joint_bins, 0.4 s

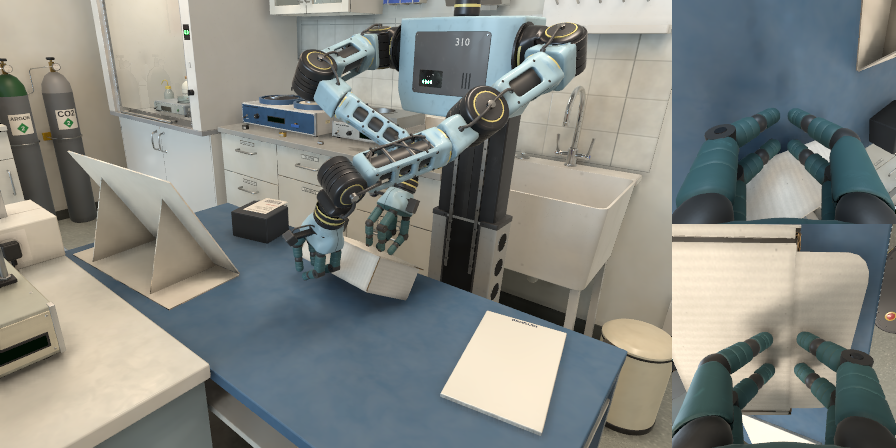R joints 81 3 -125 107 44 -76 -53, 373 11 964, 47 -5 -88, -88 8 -47, 22, tips 19 -18 131, 19 20 131, -19 19 131, -19 -18 131. L joints 61 -8 -45 21 61 -73 96, 580 -7 978, -6 -42 -90, -15 -89 43, 7, tips 18 11 131, 19 -12 131, -19 -11 131, -19 12 131. Torso joints 888. Base. Camera 1162 582 1407, -69 -62 -38, -67 74 1

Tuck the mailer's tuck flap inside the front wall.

132 146 147 103 189 157 63 47 128 128 128 128 127 128 128 128 128 128 128 128 129 127 128 124 128 129 126 15 128 128 128 128 128 128 128 128 128 128 128 128 128 128 128 128
